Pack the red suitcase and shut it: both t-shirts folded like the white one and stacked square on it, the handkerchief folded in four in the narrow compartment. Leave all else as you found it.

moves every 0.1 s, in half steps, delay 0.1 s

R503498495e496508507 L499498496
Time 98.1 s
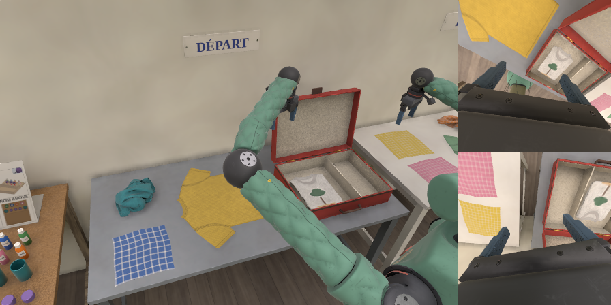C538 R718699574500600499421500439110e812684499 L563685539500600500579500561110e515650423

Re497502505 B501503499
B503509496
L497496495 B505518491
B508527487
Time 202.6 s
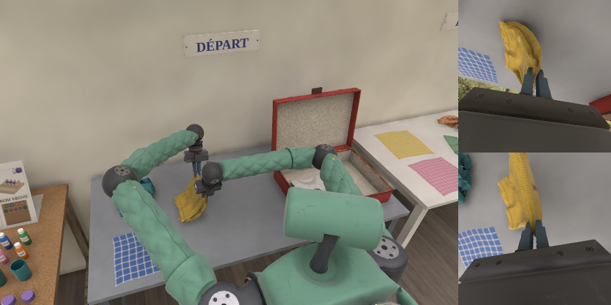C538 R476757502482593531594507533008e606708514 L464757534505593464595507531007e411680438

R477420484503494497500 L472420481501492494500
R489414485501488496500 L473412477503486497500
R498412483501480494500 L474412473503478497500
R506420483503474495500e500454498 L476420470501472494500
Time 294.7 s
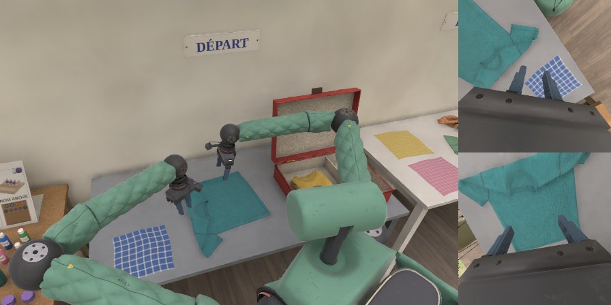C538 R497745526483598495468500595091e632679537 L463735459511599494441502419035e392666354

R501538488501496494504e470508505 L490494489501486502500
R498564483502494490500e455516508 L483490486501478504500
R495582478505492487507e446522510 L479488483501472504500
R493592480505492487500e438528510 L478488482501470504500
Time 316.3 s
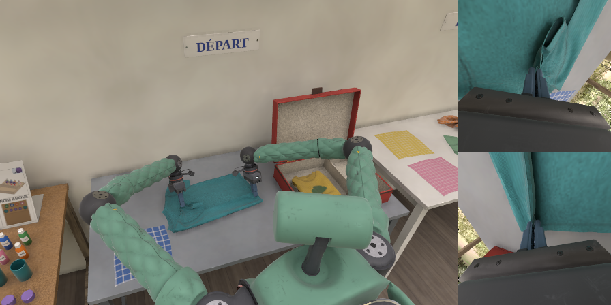C538 R540791533518591462462542582003e645700514 L449789513520588458538453420003e397695424

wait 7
R497500503 L496502507
R494502509500500500512 L492504515500500500512
R494504509503500503500 L493506511504500501500
R497504505507500504515 L494504507507500504515
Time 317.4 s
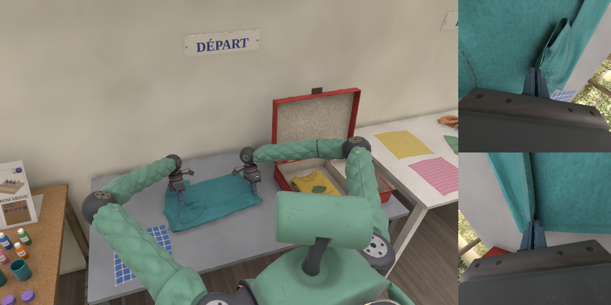C538 R539791534518591462461542582003e644700514 L449790515520588458538453420003e398696425

R496500507509500504500 L494502507511500505500e510500511
R491498512513500505504 L493498513517500508519
R490498518517500508500 L489498520522500509500
R486498523520500509500 L486502523524500510500
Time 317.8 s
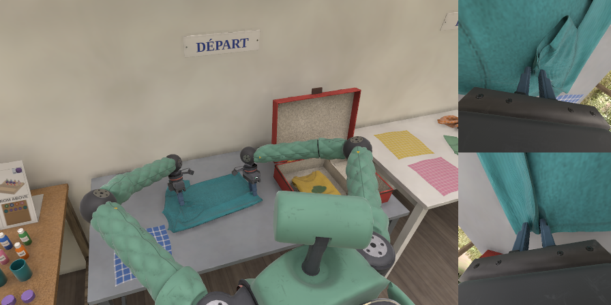C538 R538792537514594470460534585022e645700514 L447791518515593467540464416022e398694424

R484496531522500509500e491494502 L483500529526500512500
R481496535526500512500 L482498533527500515500
R481496535526500512500 L481494535528500513500
R484492533524500512503 L483492535526500510500e506498508
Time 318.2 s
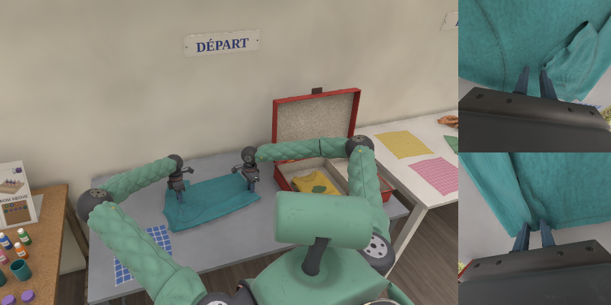C538 R535793544506599486458515590022e646698514 L444792525506599486542484411022e397691422

R485480527515500506500 L485482529517500506503e511496513
R486466523508500500506 L486468525505500503507
R481450528503500495500 L482450533
R478438534502500492505 L480438540500500500504
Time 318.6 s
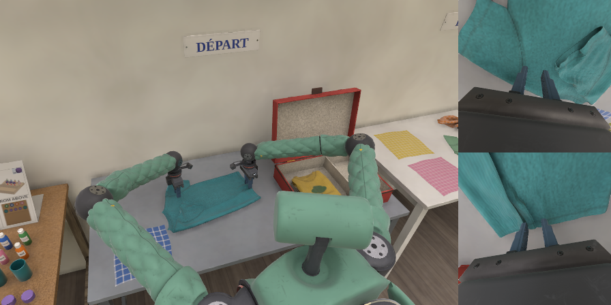C538 R532788551503600496458505590028e646696514 L441787532502600495542494410029e397688422

R473430537503500495500 L477432546e530492530
R473428535503500495505 L477432544500500500505e535490535
R472428532504500493500 L477430546
R471428534504500493500 L477430546
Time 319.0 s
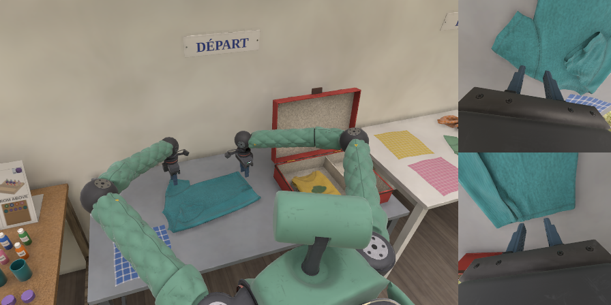C538 R526774559508600498458506591038e639690515 L436773542502600495543494410038e401683426

R476442525 L481446537
R482458516503500497500e455488506 L486462523
R490476506e466492504 L493478511
R496490501500500498503 L500488502502500500503
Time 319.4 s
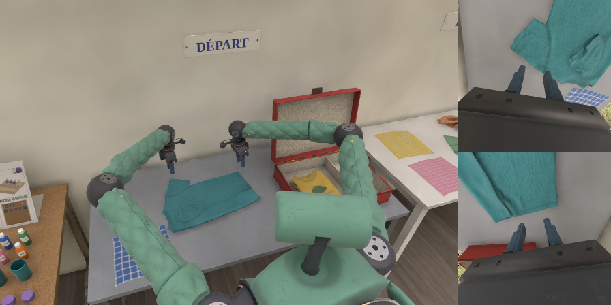C538 R521763565512599500458505591038e630683516 L432763550502600495542494410038e405681430

R500498498500500500500
hold
hold
R500496498 L499498498
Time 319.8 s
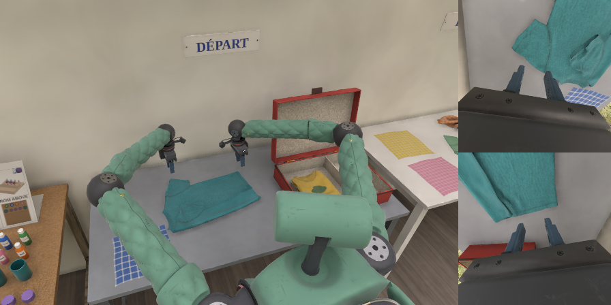C538 R521763565512599499458505591041e630683516 L432763550502600495543495410041e405681430

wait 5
L501496496
R501496496
L501494496
hold
hold
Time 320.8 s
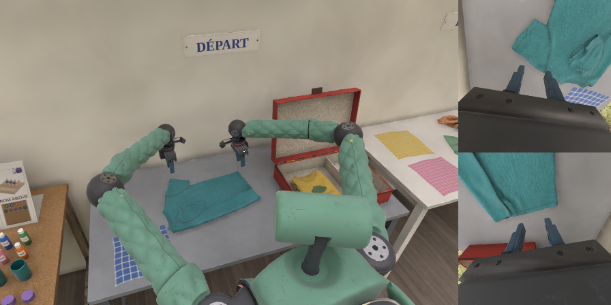C538 R522763565512599499458505591041e631683516 L432762550502600495543495410041e405681429

R507498481500500500497
R515502462501500502490
R526510443501500506500
R531516429501500506494 L501496496
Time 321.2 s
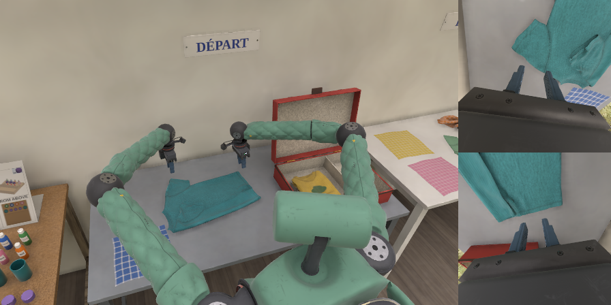C538 R524764560510599500458504591031e634683515 L432762550502600495543495410041e405681429

R534526428501500506500
R534536428498500508492
R530546433498500508500e539528493
R529552441500500508495e528530494
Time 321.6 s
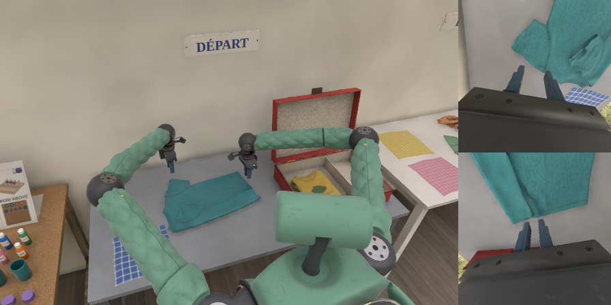C538 R531771545505600500458502591017e647686512 L432762550502600495543495410041e405681429

R525562448501500506500e526538496
R522568458499500506500e517540498
R515558473
R508544485
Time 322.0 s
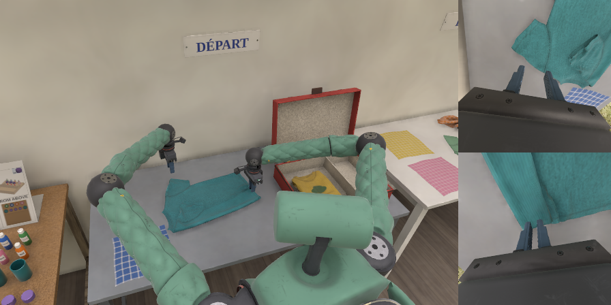C538 R536785535500600500457500590012e655692510 L432762550502600495543495410041e405681429

R502536492
R501532496
R500524498
R501516496
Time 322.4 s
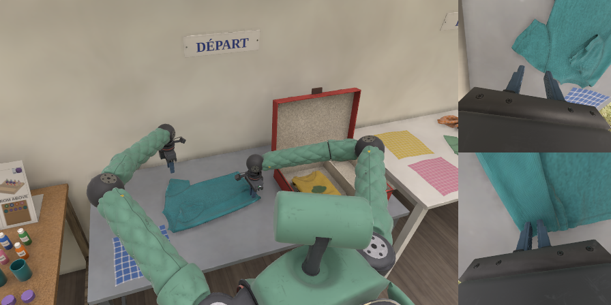C538 R537793534500600499458500591012e655697511 L432762550502600495543495410041e405681429

R502508492
R503502486
R507502481
R508502477
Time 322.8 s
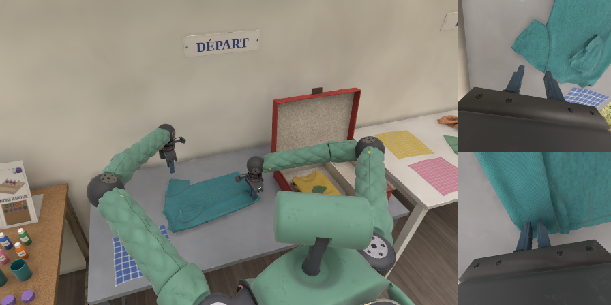C538 R537794533500600500458500591012e655697511 L432762550502600495543495410041e405681429

R508502477
R508502477
R504496482
R502488490
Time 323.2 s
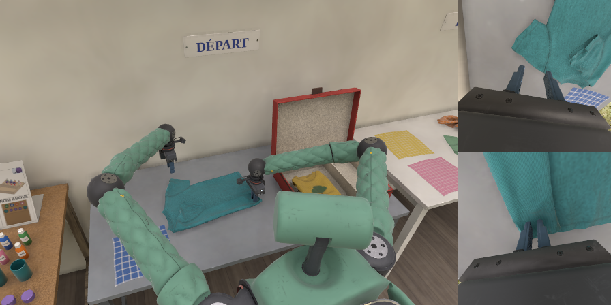C538 R539794529500600500458500591012e658698510 L432762550502600495543495410041e405681430

R501472496
R498454501500500500504e487480503
R491452510500500498500e482480506
R487456520500500498509e475488508
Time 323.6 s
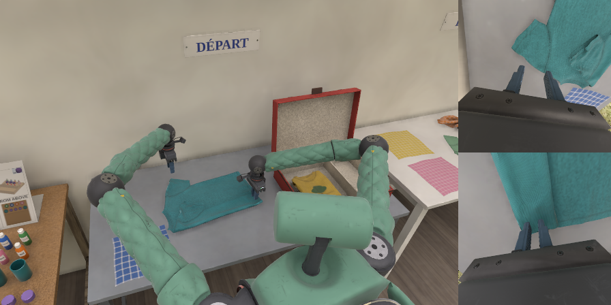C538 R539788529500600500458500591016e658695509 L432762550502600495543495410041e405681429

R479450534501500496500
R474442549501500496507
R468440558499500494500
R467448562499500494504
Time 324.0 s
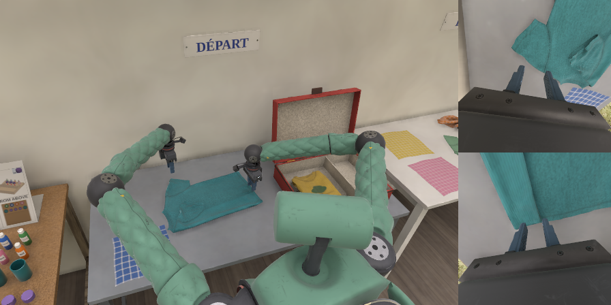C538 R535777538502600500458501591031e654690511 L432762550502600495543495410041e405681429

R462454563499500494500e432486519
R461458567501500494503e425490519
R461464569501500494500e422494518
R464472565499500494500e422500516
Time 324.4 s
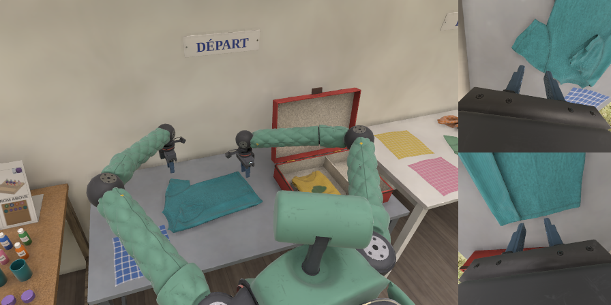C538 R527769553507600499458504591038e642686514 L432762550502600495543495410041e405681429

R468480556e429504514
R476486541
R487492520502500499500
hold
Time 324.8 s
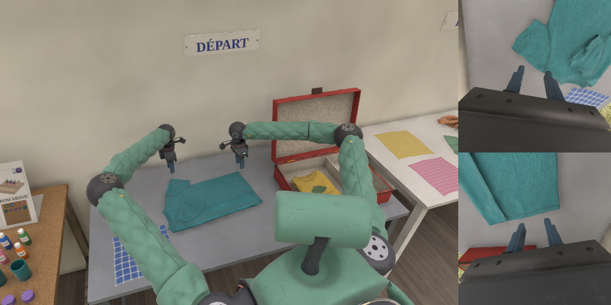C538 R521765564509600498458506590038e631684516 L432763550502600495543495410041e405681429

hold
R503498497500500500500
R500500500 L498500500
R497506514 L495508513
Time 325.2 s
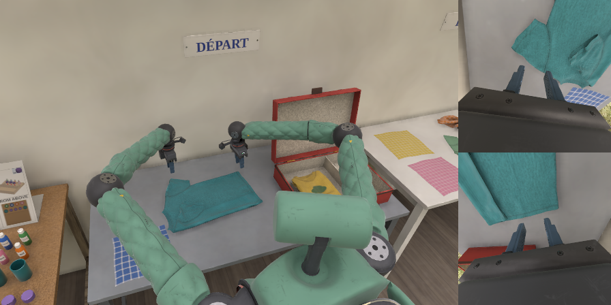C538 R521765564510599499458505590038e630684516 L432762550502600495543495410041e405681429

R493514529500500502500 L489520528e539538544
R491532545 L482540541e552550558
R491548553499500504500 L480556549e559566562
R492562543 L484570541e558578559
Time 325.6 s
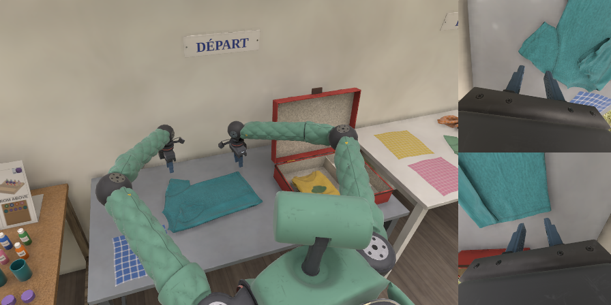C538 R519773573508600498458506590038e625689517 L429771559503600495543494410041e412688437

R493568527500500502500 L488576526e550574547
R495560511 L491566510
R498540501 L496544501
R499520498 L499520498
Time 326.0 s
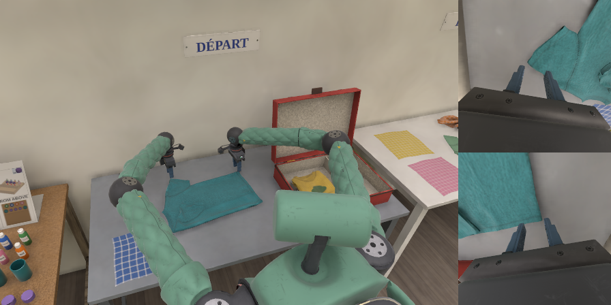C538 R518786578508600497458506590038e622696518 L427785563502600495543495410041e416697441

L499504498
hold
hold
R499516498 L499518496
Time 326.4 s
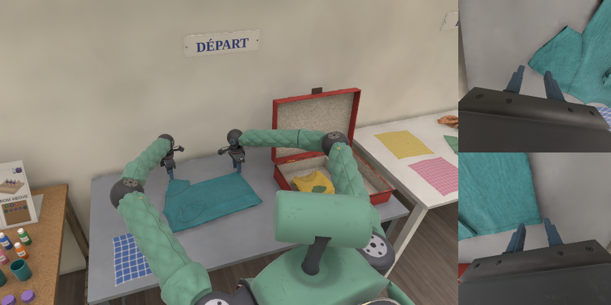C538 R518787578507600497458505590038e621697518 L427786563502600495543495410041e417698441

R499532498 L497538495
R500536498 L497540495
R499526498 L499526498
R499516496 L499516496
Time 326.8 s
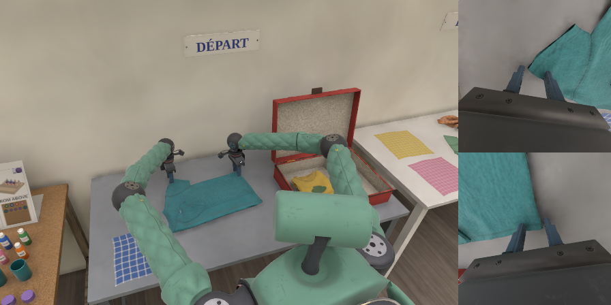C538 R518794578507600497458506590038e620701518 L427794563502600495543495410041e417703442

R499508496 L499508496
R501502496500500500503
R501502496500500500495 L501502496500500500493
R501504496
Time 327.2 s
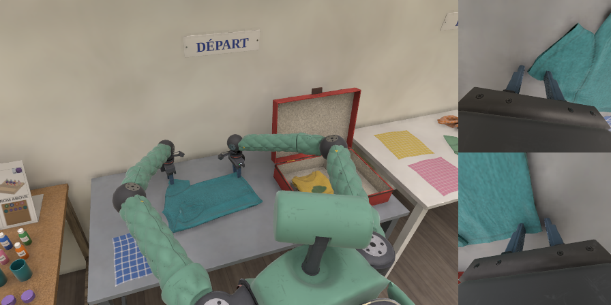C538 R518795578507600498458505590041e620701518 L427795563502600496543495410041e417703442

R501504494500500500491 L501502494500500500486e524516518
R502502492 L502502492
R502502492500500500490 L502502492500500500490
R502502492500500500490 L502502490500500500490
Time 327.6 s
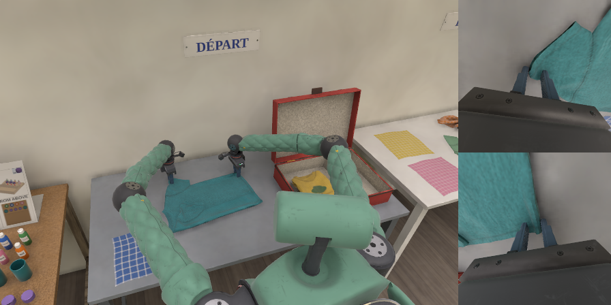C538 R518795577507600498457505590016e621702518 L427795562502600495543495410017e417702442

R502504492500500500496 L502504490500500500495
R502504490 L502502490
R504504491500500500495 L502502492500500500495
R504504491 L502504490
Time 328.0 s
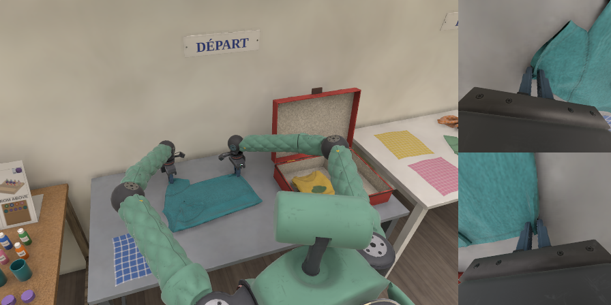C538 R519795576506600497457505590005e622702518 L428795561502600495543495410005e416702441

R504504493 L500504490500500500495
R504504493500500498495 L500504490
R504504493 L502504492
R502504492 L502502492
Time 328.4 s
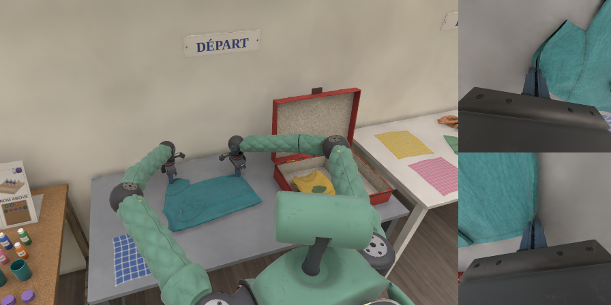C538 R519795575507600498458505590003e623701518 L428795560502600495543495410003e415701441

hold
hold
hold
R501494494502500500500 L499478494504500501500
R501484494505500503500 L500454490506500501500
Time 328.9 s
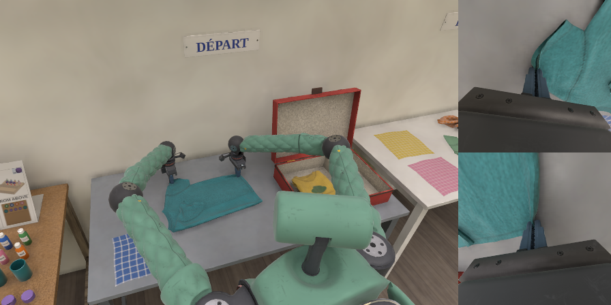C538 R519795575507600498458505590003e623701518 L428795560502600495543495410003e415701440

R502476492507500504500 L504442484507500504500
R502472490507500504500 L509444480509500504500e492470492
R505476489507500504500 L508448473509500504500
R505480489507500506500 L511450470508500502500
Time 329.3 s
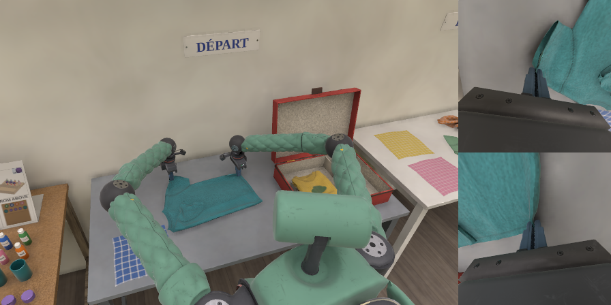C538 R520791574504600502457500590003e627699518 L429785557499600501542501409003e410693435

R503482488507500506500 L512456466505500503500
R503482486507500504500e500496500 L515458462507500504500
R505484487507500504500 L518458457507500504500
R504482484507500504500 L520460451508500502500e481476475
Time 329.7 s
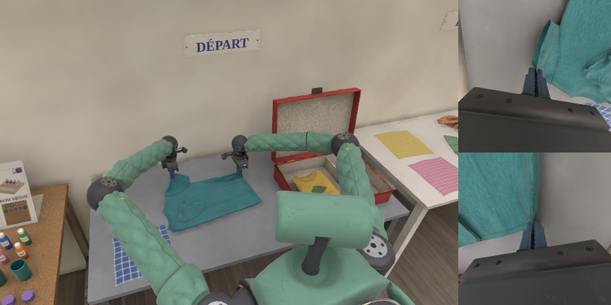C538 R521788572501600507458494590003e632696517 L432776551497600506542507410003e403684428

R507484481507500504500 L523464448508500502500
R509486481507500504500 L523468446507500504500
R509488481507500506500 L526474444507500504500
R507488481507498504500 L526478443507500504500e483486475
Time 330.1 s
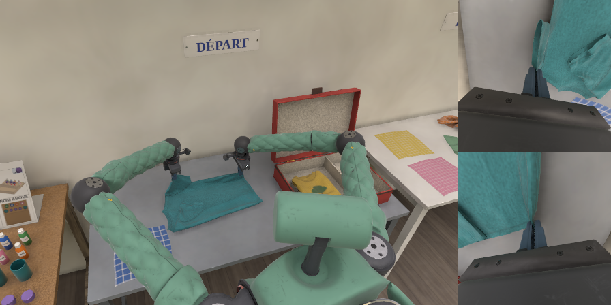C538 R522785568498599512458488590003e637694516 L437769540494599512542514410003e397676419

R507490479507500504500 L527484439508500502500e485484476
R507490479507500504500 L527484439508500502500e485486476
R508494477505500503500 L526490436507500504500e487492478
R507494479505500503500 L527494441507500504500e488496481
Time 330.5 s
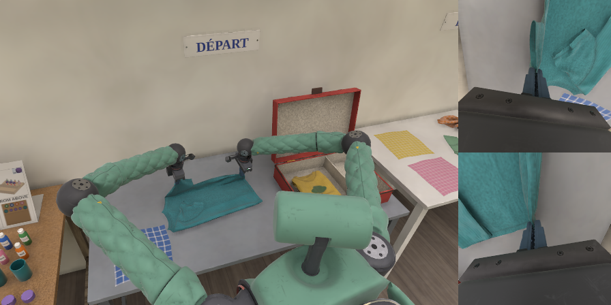C538 R524784565495598517458482589003e642693514 L443765528492598518542520411003e392670410

R509498480507500506500 L527502439505500503500e488500483
R509498481507500506500 L524504442505500503500e489500485
R507500481507500504500 L526510444508500502500e491504487
R507502481507500504500 L526514444508500502500e491508487
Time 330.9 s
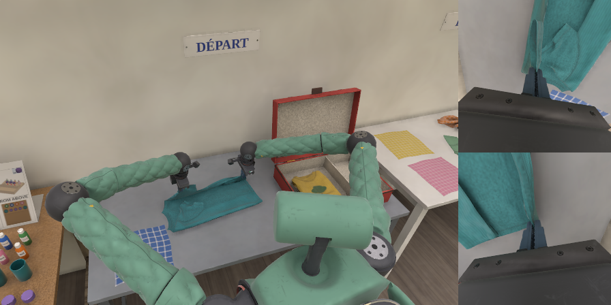C538 R525783561491597522459477588003e647693513 L448765516489597523541526412003e388667404

R506502483507500504500 L523518446507500504500e492510492
R506502483507500504500 L520522451507500504500e495512497
R506506483507500504500 L519526455507500504500
R506508485507498504500 L518528459507500504500
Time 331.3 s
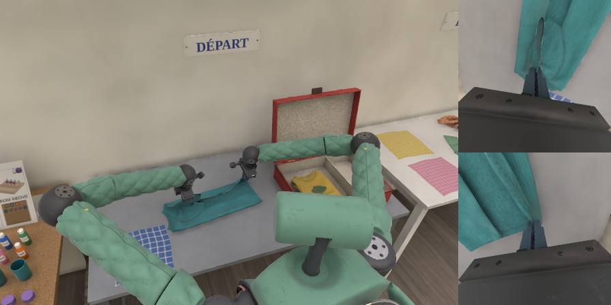C538 R527784557489596527459471587003e650693512 L453770505487595529540532414003e386667400

R505508489507500504500 L517532465507500504500
R503510488507500506500 L514536468507500504500
R502512490507500506500 L510540474508500502500
R502510492507500504500 L509540480510500502500e501530515
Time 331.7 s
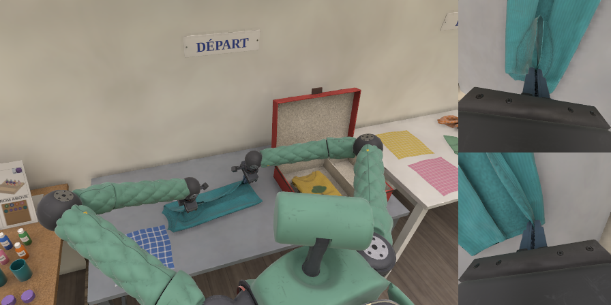C538 R528787555486594532460465585003e653695511 L457777497484593534539537416003e384671399

R501510494507500504500 L506542485509500504500
R501510496507500504500 L504540491507500504500
R501508496 L501526494
hold
